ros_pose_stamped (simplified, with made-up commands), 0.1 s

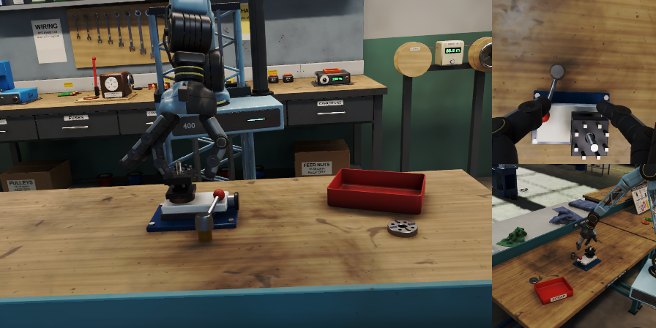R 636 -66 133, 31 -11 -94, -18 -98 5, 64, tips 0 -45 176, 30 122 159, 0 43 178, -30 123 159. Base. Camera 1552 -54 410, -95 11 -29, 13 99 -6
pose: {position: {x: 0.6357, y: -0.0663, z: 0.1331}, orientation: {x: 0.982, y: -0.083, z: 0.162, w: 0.041}}
gripper: {position: 0.0644}
thumb: {thumb_x: 0.0000, thumb_y: -0.0450, thumb_z: 0.1758}
index: {index_x: 0.0303, index_y: 0.1222, index_z: 0.1593}
middle: {middle_x: 0.0000, middle_y: 0.0427, middle_z: 0.1780}
ring: {ring_x: -0.0303, ring_y: 0.1230, ring_z: 0.1586}
base: {forward: 0.0000, left: 0.0000, turn_left: 0.000}

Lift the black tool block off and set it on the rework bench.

pose: {position: {x: 0.5949, y: -0.0800, z: 0.1472}, orientation: {x: 0.983, y: -0.082, z: 0.162, w: 0.033}}
gripper: {position: 0.0653}
thumb: {thumb_x: 0.0000, thumb_y: -0.0457, thumb_z: 0.1758}
index: {index_x: 0.0303, index_y: 0.1250, index_z: 0.1565}
middle: {middle_x: 0.0000, middle_y: 0.0423, middle_z: 0.1780}
ring: {ring_x: -0.0303, ring_y: 0.1257, ring_z: 0.1559}
base: {forward: 0.0000, left: 0.0000, turn_left: 0.001}
